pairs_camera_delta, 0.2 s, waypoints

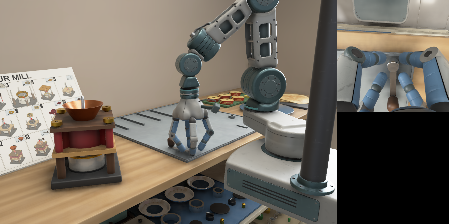R 75 111 983, 6 98 21, -100 7 -5, 38, tips 0 -29 157, 28 0 157, 0 29 158, -28 0 157. Base. Camera 397, 0 -97 -26

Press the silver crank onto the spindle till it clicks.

position x=+0 y=+11 z=+3 rotation rx=+0.0 ry=-0.1 rz=+0.2 grip=-1 thumb thumb_x=+0 thumb_y=+0 thumb_z=+1 index index_x=+0 index_y=+0 index_z=+0 middle middle_x=+0 middle_y=+0 middle_z=+0 ring ring_x=+0 ring_y=+0 ring_z=+0 | base forward=+0 left=+0 turn_left=+0.0
